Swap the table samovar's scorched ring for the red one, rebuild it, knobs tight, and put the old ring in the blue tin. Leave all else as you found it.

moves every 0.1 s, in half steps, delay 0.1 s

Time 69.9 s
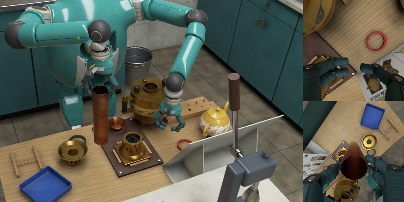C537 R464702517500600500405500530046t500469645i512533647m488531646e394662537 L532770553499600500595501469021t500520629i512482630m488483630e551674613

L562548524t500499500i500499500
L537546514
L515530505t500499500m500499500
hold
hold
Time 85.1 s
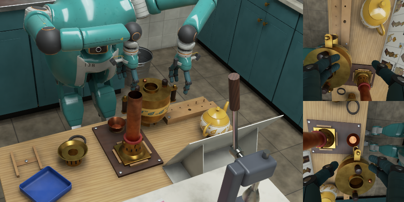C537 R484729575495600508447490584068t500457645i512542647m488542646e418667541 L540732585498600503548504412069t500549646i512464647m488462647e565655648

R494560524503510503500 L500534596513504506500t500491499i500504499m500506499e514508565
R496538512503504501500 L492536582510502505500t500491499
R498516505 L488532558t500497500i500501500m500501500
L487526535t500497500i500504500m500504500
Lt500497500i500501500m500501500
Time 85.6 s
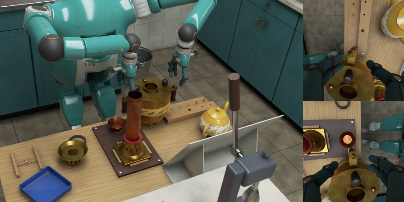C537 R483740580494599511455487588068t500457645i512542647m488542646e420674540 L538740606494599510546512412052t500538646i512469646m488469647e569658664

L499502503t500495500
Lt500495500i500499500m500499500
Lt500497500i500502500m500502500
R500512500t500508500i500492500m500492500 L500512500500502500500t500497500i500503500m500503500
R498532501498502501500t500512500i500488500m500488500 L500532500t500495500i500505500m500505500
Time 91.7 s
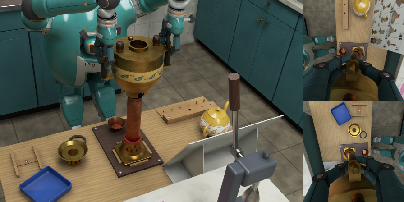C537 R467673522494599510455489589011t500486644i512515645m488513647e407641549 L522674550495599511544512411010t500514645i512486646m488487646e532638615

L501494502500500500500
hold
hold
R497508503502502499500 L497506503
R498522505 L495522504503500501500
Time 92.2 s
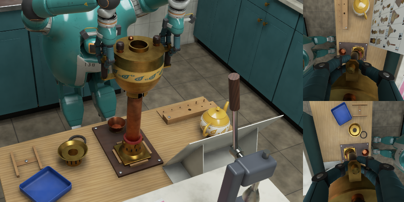C537 R467673522494599510455489589011t500486644i512515645m488513647e407641549 L522674550495599511544512411010t500514645i512486646m488487646e532638615

R497534503504502500500 L497534503
R499538503 L498538501
R499544503 L499544503
R499550503 L499550503e519516506
R499566503e483526483 L499566503e519516506
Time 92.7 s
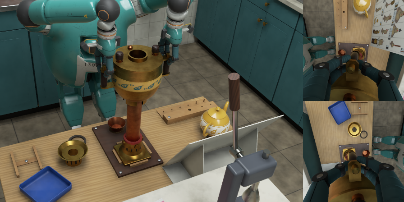C537 R467684523494599511456488589011t500486644i512515645m488513647e403645545 L522685550495599512544513411010t500514645i512486646m488487646e537642615

R500582500t500521489i500486494m500477487e483528483 L498582501
R500588500e486532484 L498590501
R501590502e491538482 L500590500
R499584503e492536484 L499584503
R499574503e493532488 L499574503
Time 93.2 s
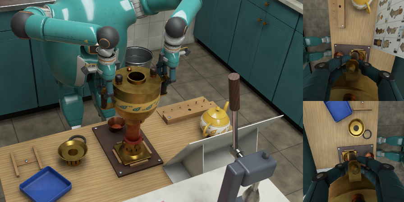C537 R467708523494599511456487589011t500486644i512515645m488512647e399655540 L522709550495599512544513411010t500514645i512486646m488487646e543649615

R499562503e500528489 L499562503
R501546502e500520494 L500546500
R501542502e502522493 L499544503
R501534502e502518495 L499534503
R501516502e501510497 L499518503
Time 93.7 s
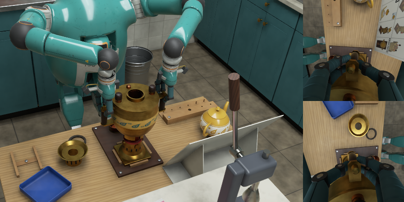C537 R467727523494599511456487589011t500486644i512515645m488512646e398662537 L522727550494599512543513411010t500514645i512486646m488487646e545656614

hold
R500492504
hold
R501494502
R501498502 L501496502
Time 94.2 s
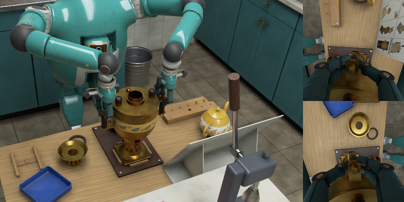C537 R467730523494599511456488589011t500486644i512515645m488512646e398664537 L522731550495599512543513411010t500514645i512486646m488487646e546658613

R501502502501502497500 L501500502
R501502504 L501500502499500498500
R501502502 L501500502
R501504502 L501502502
R501506502 L499506503
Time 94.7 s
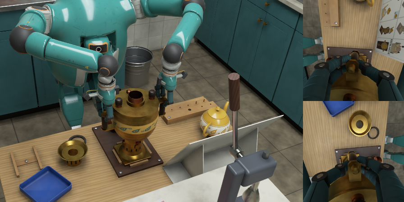C537 R467732523495599511456488589011t500486644i512515645m488512646e398665536 L522732550495599511543512411010t500514645i512486646m488487646e546658613

R501506502 L498504501
R498510501 L498508501
R498514501 L497512499
R499492498 L500492500
R497492499 L500488500
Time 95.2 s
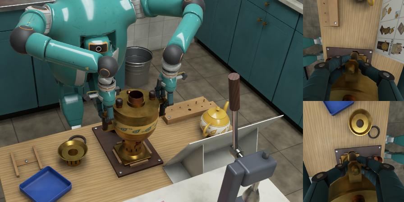C537 R468733523496599511456488589010t500486643i512515645m488512646e398666536 L523734550495599511544512411010t500514644i512487646m488487646e546659613

hold
Lt500477488m500522489
hold
hold
L498494501
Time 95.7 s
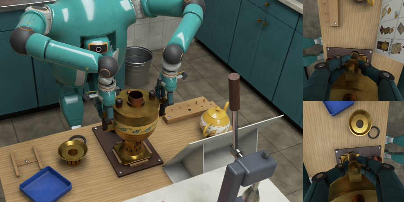C537 R467733523495599511456488589010t500486643i512515645m488512646e398666536 L523733550495599511543512411010t500514644i512487646m488487646e546659613

R496492501
R496492500 L496494500
R497494499
R497496499 L497496499
R499498503 L498498501
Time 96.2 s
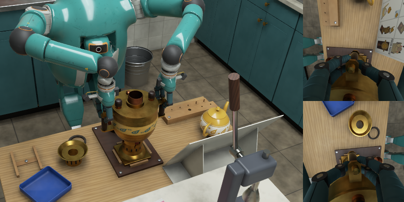C537 R467733523495599511456488589010t500486643i512515645m488512646e398666536 L522733550495599511543512411010t500514645i512487646m488487646e546659613

R499498503 L499500503
R501500502 L501500502
R501502502 L500502500
R501504502 L498504501
R499502503 L499504503
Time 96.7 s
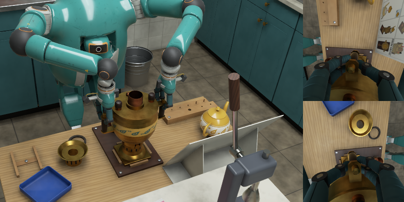C537 R467735523495599511456488589010t500486643i512515645m488512646e398667536 L522736550496599511543512411010t500514645i512487646m488487646e546660612

R499502503 L499502503
R498504501 L499504503
hold
hold
hold
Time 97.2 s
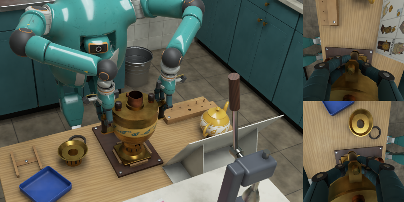C537 R467736523496599511456488589010t500486643i512515645m488512646e397667536 L522736550495599511543512411010t500514644i512487646m488487646e546660612

hold
R501508502500500500500t500513494i500490497m500484493 L500506500t500484493i500513495m500514494
Rt500503499i500498500m500496499 Lt500496499i500503499m500504499
R498506501t500499500i500501500m500501500 Lt500501500i500499500m500499500
R500506500t500498500i500503500m500503500 Lt500502500i500498500m500498500
Rt500497500i500504500m500504500 Lt500503500i500497500m500497500
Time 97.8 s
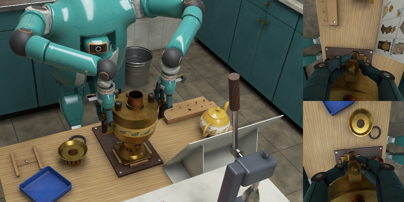C537 R467736523496599511456488589013t500484644i512516645m488513646e397668536 L522737550495599511544512411012t500516645i512486646m488487646e546661612

Rt500495500i500505500m500507500 Lt500505500i500495500m500493500
Rt500487501i500513501m500515500 Lt500514500i500486500m500484500
R500494500498498501500t500489501i500510501m500513500 L500492500499498498500t500512500m500486500
R501472497496494500500t500492501i500507501 L501470497497492497500i500491500m500491500
R502446495492488496500e492470507 L503444497492486496500t500503500
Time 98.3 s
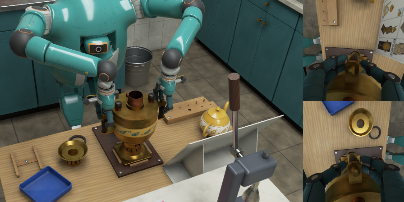C537 R467736523495599511456488589035t500474644i512526646m488525646e398668536 L522737550496599511544512411036t500527645i512474646m488474646e546661612

R502426495491482493500t500498501m500501501e491458510 L503422497490482495500
R503420497489478493500e492456512 L500418496489478493500
R506428500490474495500 L493428492489472493500
R511446502492470496500 L483448489492468496500
R515464507497466497500 L474468488497464499500
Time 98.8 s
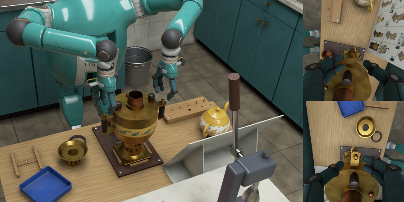C537 R468719522499600502440498580042t500470646i512528646m488529647e396659538 L522719548499600502560502420042t500530645i512471646m488471646e545650617

R519482510497464499500 L470486488499464498500
R518492513498464501500 L466494489500464500500
R518496513500464500500 L466496489500462500500
R518496515500464500500 L469506490500466500500
R520498514500464500500e517496504 L471520490500472500500
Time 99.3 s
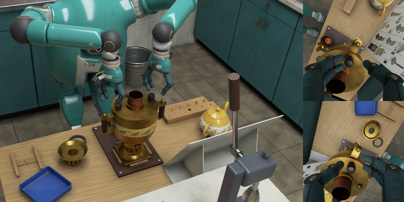C537 R473713524500600500417500556042t500470646i512528646m488529647e399658539 L514714545500600500584500446042t500530645i512471646m488471646e539646614

R520498514500466500500 L483532494500482500500
R518500515500466500500 L495538498
R516508513500468500500 L500526500
R515520511500472500500
R508532505500482500500 L500500500
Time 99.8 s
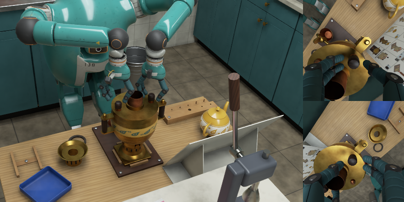C537 R478714528500600500404500526042t500470646i512528646m488529647e403658539 L510721544500600500591500458042t500530645i512471646m488471646e537649611

R503538501
R500526500
hold
hold
hold
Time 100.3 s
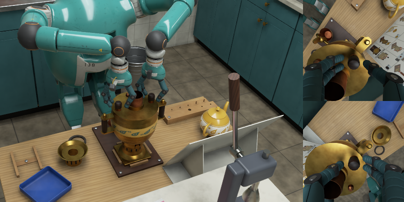C537 R479720529500600500402500519042t500470646i512528646m488529647e404662538 L510721544500600500591500458042t500530645i512471646m488471646e537649611

R501500497t500504500i500496501m500495500 L503500501t500496500i500503500m500504500
R500500496t500505500m500494500 L505500502i500504500m500505500
R500502496t500505500i500495500 Lt500496500
Rt500505500i500494500m500494500 Lt500496500i500504500m500505500
R500500500t500505500i500494500m500494500 Lt500496500i500504500m500505500
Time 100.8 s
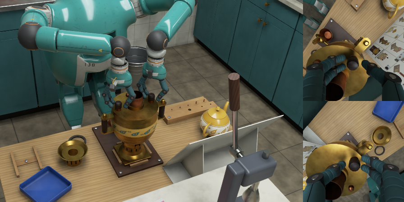C537 R479720528500600500402500519032t500475646i512525647m488524647e404662538 L511721544500600500591500458034t500526645i512474646m488475646e538649612

Rt500505500i500494500m500494500 Lt500496500
Rt500505500i500494500m500494500 Lt500496500i500504500m500505500
Rt500505500i500494500m500499500 Lt500496500i500504500m500504500
Rt500505500i500494500m500499499 Lt500496500m500504500
Rt500500499i500497500 Lt500496500i500504500m500505500
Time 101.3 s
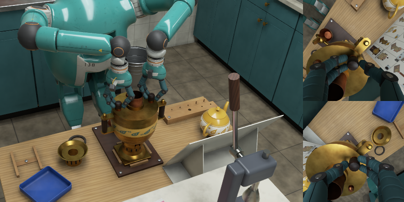C537 R479720528500600500402500519020t500481646i512517647m488519648e404662538 L510721544500600500591500458023t500521645i512480646m488482646e538649612

Rt500510496i500492497m500489497 Lt500501500i500504500
Rt500518492i500486494m500482494 Lm500499500
Rt500520491i500485493m500482493 Lt500499500i500499501m500501500
Lt500488496i500505498m500508497
Ri500489495m500483493 Lt500480492i500513495m500515494
Rt500519492 Lt500487495i500510496m500511496
Lt500486494i500511496m500512495
Lt500484493i500513495m500514494
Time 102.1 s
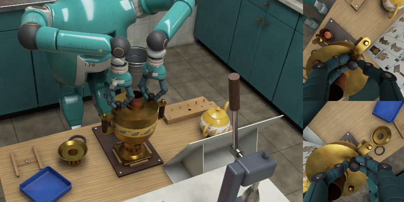C537 R479721528500600500402500519015t500483645i512513646m488517647e404662538 L510721544500600500591500458017t500518645i512483646m488484646e538649612

R500498500500504500500 L501500502500502500500t500482493m500515495
R500498500500522500500e501490504 L501498502500522500500i500514495e501496502
R500498500500546500500 L501498502500546500500t500482492m500515494
R501498502500572500500 L500500500500572500500t500482492m500516494
R501498502500592500500e501488504 L500500500500592500500
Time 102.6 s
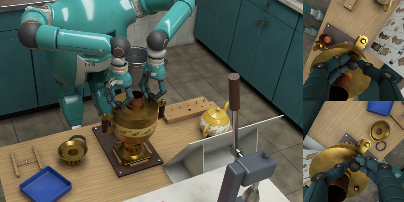C537 R479721528500600500409500542015t500483645i512513646m488518647e405661539 L511721544500600500578500438016t500517645i512484646m488484646e538649612

R503498501500604500500t500519491i500488495m500481492 L500498500500604500500
R503500501500608500500t500522489i500486494m500478491e500484506 L499498503500608500500e508514499
R503498501499606498500t500524488i500484493m500476490 L499498503498606501500
R503498501499600498500t500525487i500483492m500475489 L498498501498600501500
R504500500501584497500i500484493e502486506 L500498500500584500500t500480491i500515494m500516493
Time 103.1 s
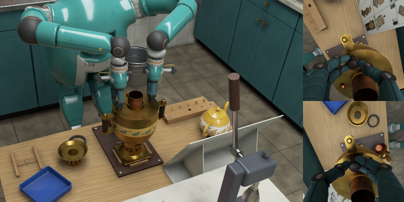C537 R478720528500600500482500598014t500484644i512512645m488518647e405658540 L510721544500600500494500400015t500517645i512484646m488485646e541653611

R504500499502564499500 L500498500500564500500t500477489i500517493m500517492
R504500499500544500500 L500498500500544500500t500475487i500519491m500519491
R504500499498528501500i500487494 L499498503500528500500
R504500499497516499500 L499498503500516500500m500518492
R504500499499506498500 Li500519492
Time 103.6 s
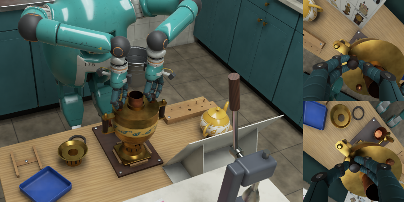C537 R478720529499600500527500596013t500484644i512510645m488518647e405656541 L510722544500600500450500413015t500517645i512484646m488486646e542656611

L500498500
hold
Rt500519491i500490496m500480492 Lt500482492i500515494m500514494
R504498499t500506498i500497499m500493498 L501496502t500494497i500505498m500505498
Rt500499500i500501500m500501500 Lt500501500i500499500m500499500
Rt500498500i500502500m500502500 L500496500t500502500i500498500m500498500
Rt500497500i500503500m500503500 L500496500t500503500i500497500m500496500
